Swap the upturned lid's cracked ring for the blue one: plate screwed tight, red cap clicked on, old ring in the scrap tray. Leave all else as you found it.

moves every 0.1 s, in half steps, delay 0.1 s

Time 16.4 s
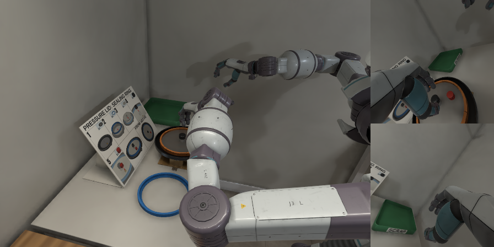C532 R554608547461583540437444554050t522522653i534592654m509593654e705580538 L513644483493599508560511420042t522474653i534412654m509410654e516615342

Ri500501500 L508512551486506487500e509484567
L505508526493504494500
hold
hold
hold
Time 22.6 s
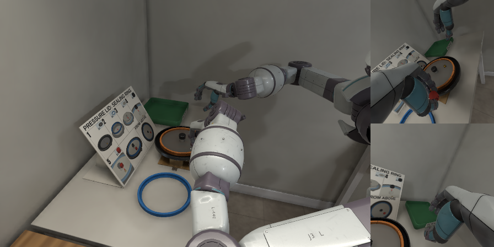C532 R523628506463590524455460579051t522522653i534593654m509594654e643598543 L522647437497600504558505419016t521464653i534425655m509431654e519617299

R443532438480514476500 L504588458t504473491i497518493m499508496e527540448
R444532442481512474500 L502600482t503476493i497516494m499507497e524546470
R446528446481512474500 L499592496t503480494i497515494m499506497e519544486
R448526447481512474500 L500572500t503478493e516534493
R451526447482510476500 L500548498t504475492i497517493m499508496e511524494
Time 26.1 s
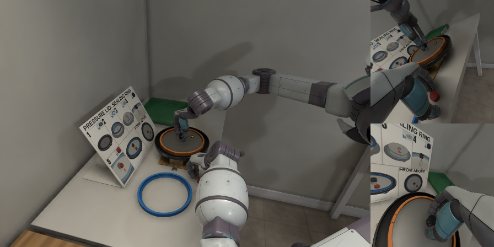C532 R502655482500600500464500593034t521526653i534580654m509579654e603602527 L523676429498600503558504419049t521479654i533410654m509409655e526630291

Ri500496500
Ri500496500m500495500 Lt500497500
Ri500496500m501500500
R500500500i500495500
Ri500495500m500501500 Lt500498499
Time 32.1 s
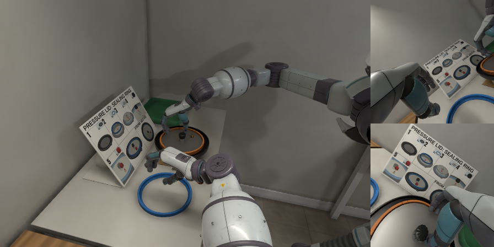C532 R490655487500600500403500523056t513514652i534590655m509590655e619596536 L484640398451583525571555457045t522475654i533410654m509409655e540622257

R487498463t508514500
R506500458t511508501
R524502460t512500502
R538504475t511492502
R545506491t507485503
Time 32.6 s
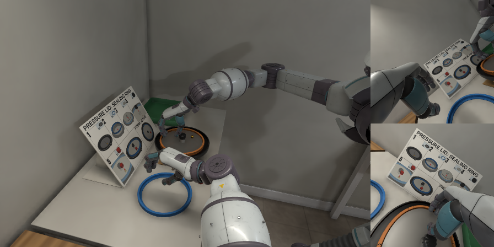C532 R492654479500600500403500523031t529539651i534590655m509590655e616597535 L483640397451583525572555457045t522475654i533410654m509409655e540622256

R543508511t501480503
R533506527t494479502e538490516
R517504536t492484501e530490512
R498502538t491491500
R483504533t490498500
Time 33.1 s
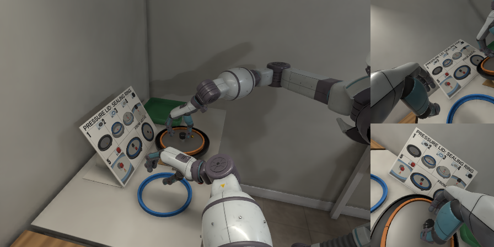C532 R497654486500600500403500524059t524511654i534590655m509590655e624596538 L484640397451583525571555457045t522475654i533410654m509409655e540622257

R469502522t493503499
R462502507t496507499
R461500492t500509500
R470500478t504509500
R482500466t506508500
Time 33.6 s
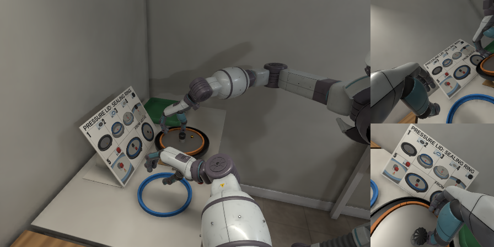C532 R489654486500600500403500523048t513522652i534590655m509590655e617597535 L483640397451583525572555457045t522475654i533410654m509409655e540622257

R500502461t509504501
R518504461t509499501e498498500
R533504470t508493502
R544506484t505487502
R546506503t500484502
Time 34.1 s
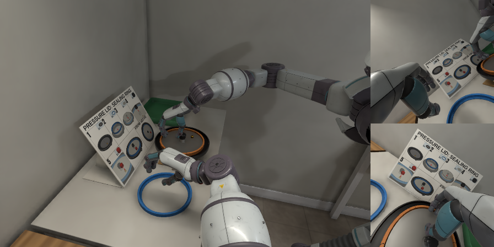C532 R494654478500600500403500523044t529526653i534590655m509590655e617597535 L483640396451583525572555457045t522475654i533410654m509409655e540622256

R538504522t495487501
R532502523t494492500
R533500507t494498500
R529498496t496502500
R515496495t498506500
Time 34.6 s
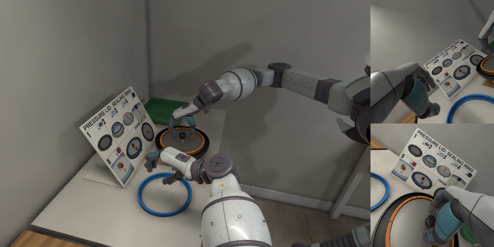C532 R503654481500600500403500523053t521517654i534590655m509590655e626597539 L483640397451583525572555457045t522475654i533410654m509409655e540622257

Rt500507500
R500500500t500507500
hold
hold
R500500500500498500500t500502500i499498500m500498500
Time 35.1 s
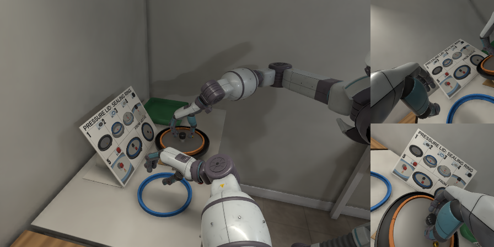C532 R503654481500600500403500523045t521525654i534590655m509590655e626597539 L483640397451583525572555457045t522475654i533410654m509409655e540622257

R500500500500494500500t500505500i499494500m500495500
R500500500500492500500t500508500i500491500m500492500
R500500500500494500500t500511500i500489500m500490500
R500500500500494500500t500512500i500494500m500495500
R500500500500492500500t500506500i500494500m500494500
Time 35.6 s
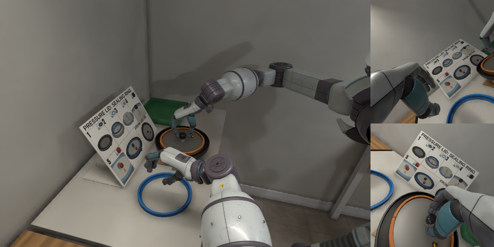C532 R503654481500600500402500518027t521534654i534580655m509581655e627597539 L483640397451583525572555457045t522475654i533410654m509409655e540622257

R500500500500492500500t500505498i500497499m499497499e505492503
R500500500500490500500t501513496i499492498m499493497
R500500500500472500500t502522492i498489496m499490495
R500502500500452500500t503524492i498489496m499489495
R500500502500446500500t503525493i498487496m500488496
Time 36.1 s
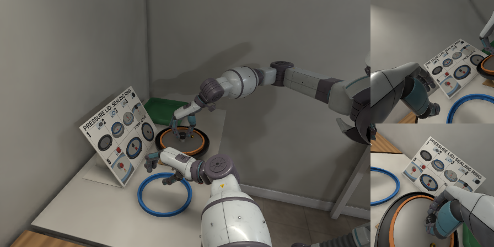C532 R503654481500600501400500495024t521535653i534579655m509580654e629595540 L483640397451583525572555457045t522475654i533410654m509409655e540622257

R500500502498450500500
R500498502498470502500m500488496
R500500500i498487496
R500500500500498500500
hold
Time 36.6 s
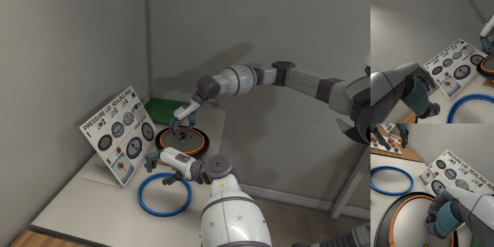C532 R503654481500600500404500471024t521535653i534579655m509580655e630595540 L483640397451583525572555457045t522475654i533410654m509409655e540622257

hold
R500494500
R500490498e498490500
R500490498
hold
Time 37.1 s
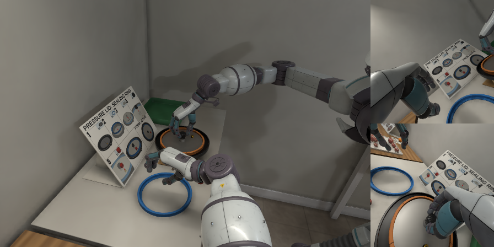C532 R503652481500600500404500472024t521535654i534579655m509580655e630594540 L483639397450583525572555457045t522475654i533410654m509409655e540622257

hold
hold
R500480502 L506496522500502500500
R503462505 L513494547500506500500
R515458526500502500500 L518490573500510500500e466512556
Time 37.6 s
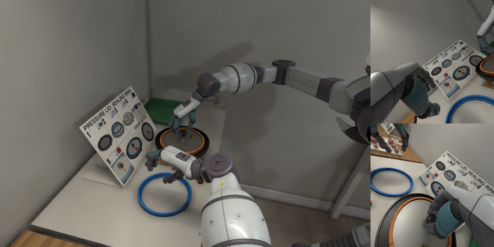C532 R503647482500600500404500472024t521535654i534579655m509580655e630593540 L485639404451583526570555455045t522475654i533410654m509409655e538623261

R531472549498506498500 L521488590502514500500e462512568
R545488572498508500500 L523486598502516502500e462514576
R554500584500508500500 L526488601500516500500e463512582
R557506589500508500500 L526490601498514498500e462506586
R556506589500510500500 L525494601495514493500e463498591
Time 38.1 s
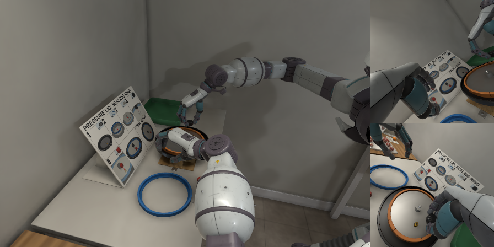C532 R515645500500600500402500478024t521535654i534579655m509580655e648590544 L491636428455584532564555446045t522475654i533410654m509409655e527626282

R556508589500510498500 L523502600492516488500e465490595
R556508589500508498500 L522506602487516485500e465482601
R554518588500508500500 L520514602483514482500e466476607
R550528584500510500500 L521514600480514480500e470470610
R540558563 L519522596476514477500e476468609
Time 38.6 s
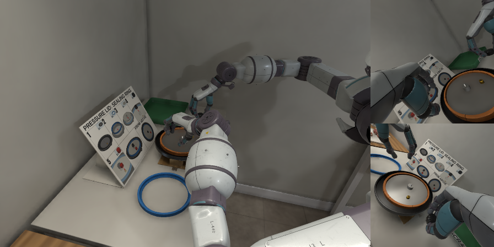C532 R529649524500600500401500487024t521535654i534579655m509580655e667589545 L497639455473593524563537431045t522475654i533410654m509409655e518621310

R525580540500504500500 L516520591476514477500e484466611
R511594516 L515522587478512475500e490470608
R501590504 L516522583478510477500
R500570500 L513516568483510482500
R500546500 L510510549488508487500
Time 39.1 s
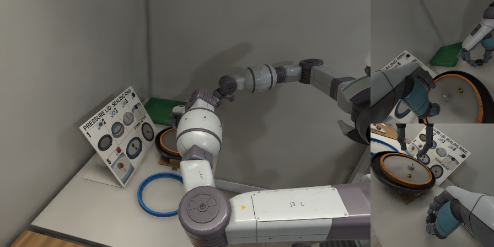C532 R533673530501600500401500488024t521535654i534579655m509580655e669593545 L502646479496600505559506419045t522475654i533410654m509409655e515614339

R500532498 L505506524
R501526496 L503500507500500498500
hold
L498500498500500500500
R500502500
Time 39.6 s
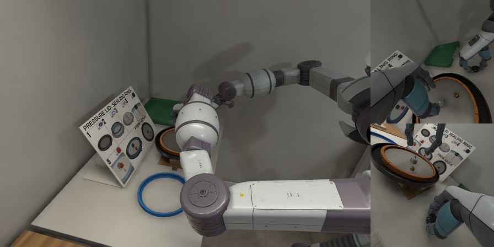C532 R533677529500600500401500488024t521535654i534579655m509580655e668595545 L503646480498600503558504419045t522475654i533410654m509409655e516613343

hold
Rt502518495i498490497m499491496 L500504500
R500500500t501506499i499497499m500497499 L500522498
R500498498500502500500t500499500i500501500m500501500 L500540498
L500548498e506520493
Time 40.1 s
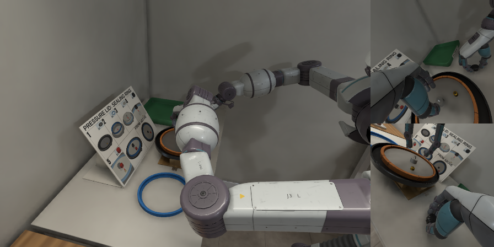C532 R533677529500600500401500489026t521534654i534580655m509581655e668595545 L503651480498600503558504419045t522475654i533410654m509409655e516616342

Rt500499500i500501500m500501500 L500544500e505516495
R500500500500498500500i500501500m500501500 L502536500e505516497
Rt500498500i500503500m500503500 L502530500e505516497
Rt500494499i500507499m500507499 L500516500
Rt500492499i500509499m500509499
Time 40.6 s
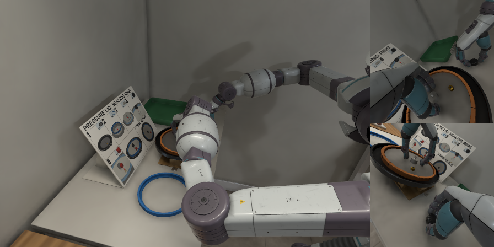C532 R533676529500600500401500488033t521531654i534584655m509585655e668594545 L503659480498600503558504419045t522475654i533410654m509409655e517619342

Ri499508500m500507500
hold
Lt499500499
hold
L500504500t500496500i500503500m500504500
L500500500i500504500m500506499
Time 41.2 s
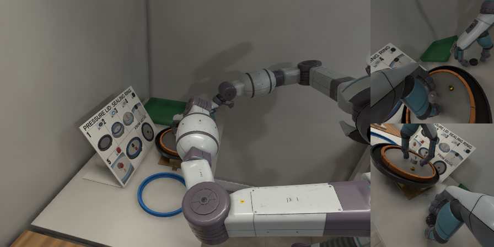C532 R533677529500600500401500488046t521525653i533591655m509591655e668594545 L504659480498600503558503419042t521474653i533411654m509411655e517619342

L498498500
Lt500495500i500504500m500505500
Lt500495500i500504500m500504500
Li500504500m500504500
Lt500496500i500504500m500505500
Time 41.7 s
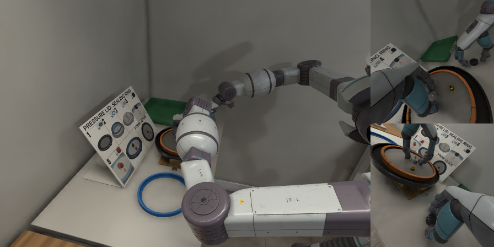C532 R533677529500600500401500488046t521525653i533591655m509591655e668594545 L503659480498600503558504419029t522467653i533417654m509419654e517619342

Lt500496500i500504500m500504500
Lt499495500i500504500m500504500
Lt499500500i500504500m500505500
Li500504500
Li500499500m500501500
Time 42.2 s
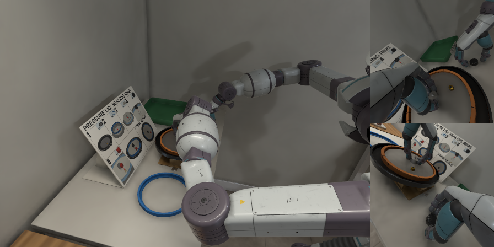C532 R533677529500600500401500488046t521525653i533591655m509591655e668594545 L503659480498600503558504419023t521466654i533422655m509424654e517619342

Lt501489498i500502499m499502499
Lt502479495i499506498m499506497
Li499508498
Lm500506497
Lt502481494i499509497m500507497
R500488502t500504500i500497500m500496500 L500494502t502478492i498511496m500509496
R500466502t500507500i500493500m500493500 L500482500
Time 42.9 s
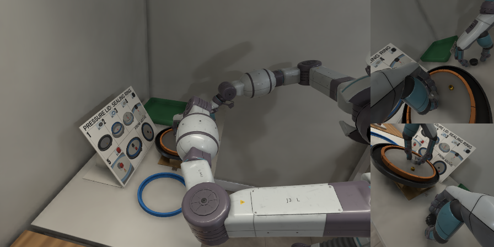C532 R533675529500600500401500488043t521526653i533590655m509590655e668594545 L503658480498600503558504419017t521462653i534422654m509425654e517619341

R500444500t500510500i500490500m500490500 L500470500
R500430498t500509500i500495500m500495500 L500464500t502478493
R501424494502500502500t500502501i500495500m500494500 L500456500
R500422490503502507500t500502500i500496500m500497500e516478501 L500442498e491468502
R500426478506504511500i500498500 L497436483500498500500e488464489
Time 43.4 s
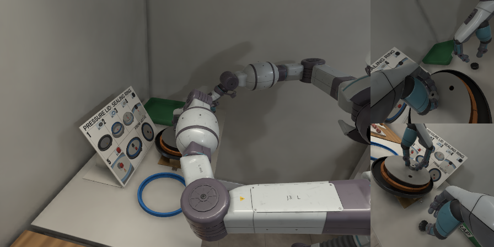C532 R533658528498600501401498489026t521534653i533581655m509580655e672590545 L503648480498600503558504419017t522461653i533422654m509425654e516614342

R500434459510506520500t501510498i500495499m500495498 L490440459500494500500e488470467
R501448445513508527500t500499500i500499500m500499500 L481456433500490500500e489482443
R500460439514508529500t501506499i500496499m500497499 L473474411500488500500e491490423
R501472435514508529500t500497501i500502500m500502501 L472490398500488500500e494498409
R500474431514508531500 L470492396500486498500e499500406
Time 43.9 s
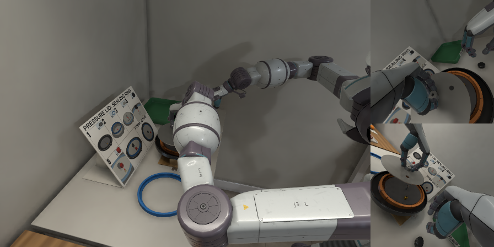C532 R532644515475596514403475495017t522540652i533577654m509577654e680588544 L498639461497600504565505424017t522461653i533422654m509425654e514610325

R498480420509510526500 L470492398498486498500e502498409
R494488407502514519500 L470492398498486500500e506494411
R491504404494516507500 L470494398498486500500e510494410
R488518408487514493500 L468492398498486500500e514494411
R486528418481512482500 L470492398498486500500e518492412
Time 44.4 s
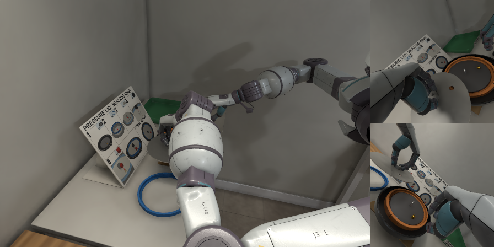C532 R529643489468593516406466509022t522537653i533580654m509579655e669592545 L489637430496600503576505435017t522461653i533422654m509425654e516609300

R486532426478510477500 L470494398498486498500e520490410
R490528439480508480500 L470492398500486500500e524490411
R493522454485506485500 L472492398500486500500e528490414
R496512471490504490500 L472490396498486500500e531488417
L472490396498486500500e535486419
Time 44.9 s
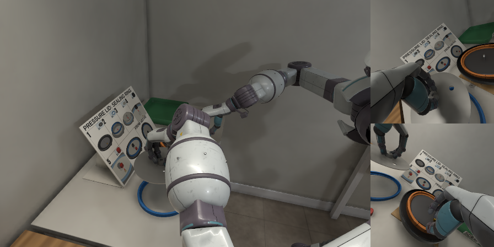C532 R528649476482598504404481518022t522537653i533580654m509579655e653596544 L482635405496600503583505444017t522461653i533422654m509425654e523607276

L472492398498486500500e537486420
L472494398500486500500e540486422
L472494398500486500500e542486425
L470490398498486500500e543482429
L472490398498486498500e544482433
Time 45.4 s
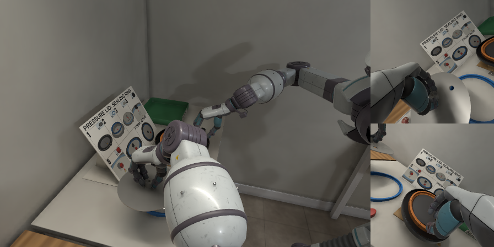C532 R528649476482598503403482518022t522537653i533580654m509579655e652596544 L474633374496600502590504457017t522461653i533422654m509425654e535603255

R500500500 L473490403500486500500e545482438
L476496416500488500500e539484451
L480494437498492500500
L488494461498496500500
L495498485
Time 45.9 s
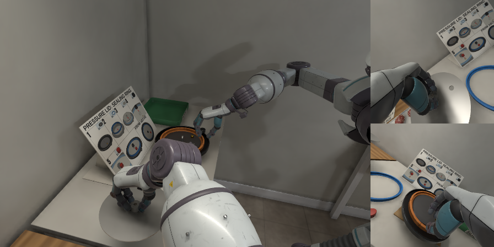C532 R528649476482598503403482518022t522537653i533580654m509579655e652596544 L469632357496600501593504464017t522461653i533422654m509425654e544599243

hold
hold
L502498500
R502510500
R502526502
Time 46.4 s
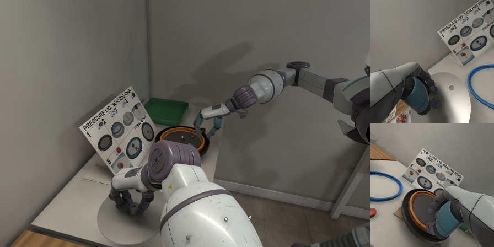C532 R528650476482598503403482518022t522537653i533580654m509579655e652596544 L469632357496600501593504464017t522461653i533422654m509425654e545599243

R501538504500502500500 L500498500
R501536504
R502532502
R500528500
R498524498
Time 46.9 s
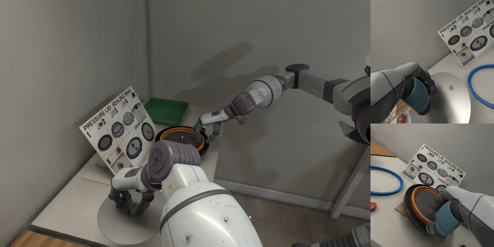C532 R528659477482598504404482519018t522541652i533580654m509579655e653600544 L469632357496600501593504464017t522461653i533422654m509425654e545599243

R496522499
R496516501t499494501e496496501
Re496498499
Rt499492502
Rt499491502 Lt501479493i498512496
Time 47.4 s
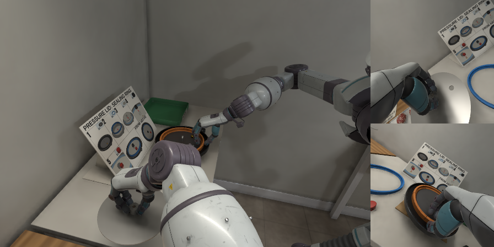C532 R527661477482598504404482519018t522541652i533580654m509579655e651600544 L469632357496600501593504464017t522461653i533422654m509425654e545599243

hold
Rt499494501i500498500m500496500
R506510499t499495501i500496500m500495500
R508510500t499496501m500495500
Ri500496501m500495500
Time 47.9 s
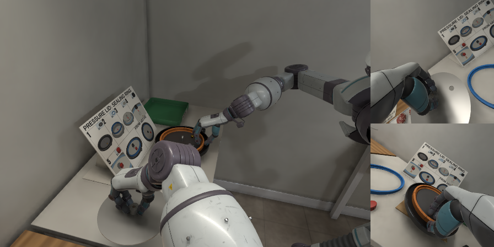C532 R527661477482598504404482519012t522543652i533576654m509575655e652600544 L469632357496600501593504464017t521461653i533422654m509425654e545599243

Ri500496501m500495500
Ri500495500m500494500
Ri500493499m500494499
Ri500493499m500494499
Rm500499499
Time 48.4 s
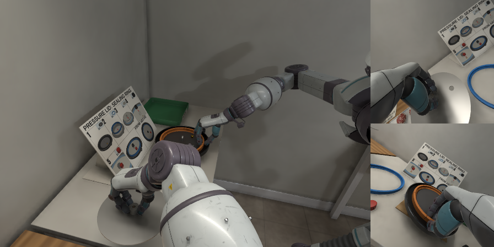C532 R527661477482598504404481519006t522543652i534569655m510570655e652600544 L469632357496600501593504464017t521461653i533422654m509425654e545599243

Rt500502500i499498499m499496498
Rt501517495i498491496m498489495
Rt503530488i497485493m498483491
Rt504533485i497483492m498480489
Rt504533485i496482492m498479489
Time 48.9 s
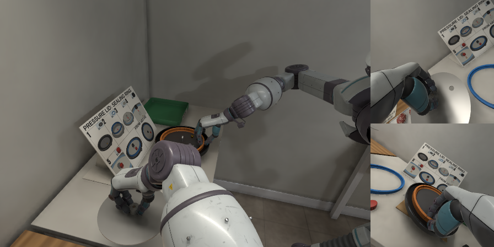C532 R528661477481598504404481519003t522545652i534568654m510570655e652600544 L469632357496600501593504464017t521461653i533422654m509425654e545599243

hold
hold
Rm500478488
Rt509532486m502486494
Rt510532486m501486493
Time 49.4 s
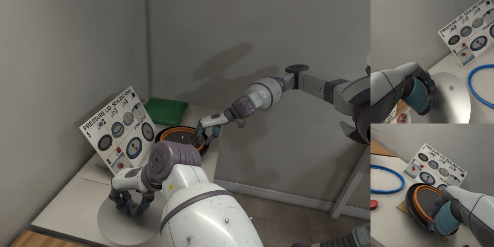C532 R528661477481598504404481519003t522546651i532568654m509570656e653600544 L469632357496600501593504464017t521461653i533422654m509425654e544599243

hold
Rt507531486
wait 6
R500498500
R500488500
R500476500500500500500
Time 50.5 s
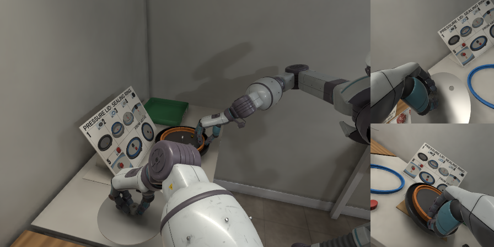C532 R528660477482598504404481519003t522546651i532568654m509570656e652600544 L469632357496600501593504464017t521461653i533422654m509425654e545599243

R502468500502500502500
R502458500501500506500
R502450500502500511500
R504452499502500511500 Lt502480494i498513496
R504460499502500509500e508482502
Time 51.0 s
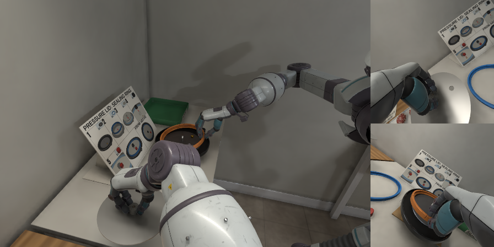C532 R528649477476597505405475519002t522548651i533571655m509570656e655597544 L469632357496600501593504464017t521461653i533422654m509425654e545599243

R502476500e505484503
Re502496500
hold
hold
R514492519498498508500
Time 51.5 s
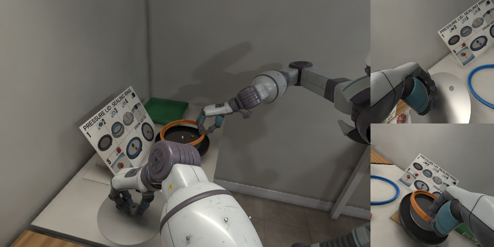C532 R528646477474596505405473519002t522548651i533571655m509570656e656596545 L469632357496600501593504464017t521462653i533422654m509425654e545599243

R528486542497500516500
R532488572496510518500
R524498593499522516500
R512506602502530511500
R503512605505536507500
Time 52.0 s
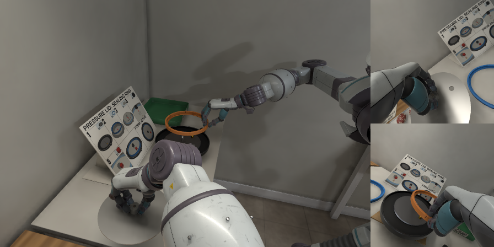C532 R534645500463592510414462534002t522548651i533571655m509570656e675593545 L469632357496600501593504464017t521462653i533422654m509425654e545599243

R501514604505538507500
R501514604505538507500
R501512604505536507500e500498500
R497512606505536507500e490502500
R483512605505534505500e475508501
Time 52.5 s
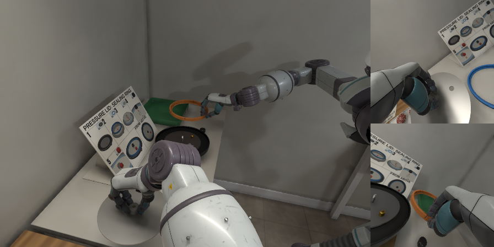C532 R533649529464590525432456559002t522548651i533571655m509570656e677593544 L469632357496600501593504464017t521462653i533422654m509425654e544599243

R466514599504532503500
R445514591500526500500
R427516579498518498500
R412512564498512498500e414522499
R404510552496506497500e407518496
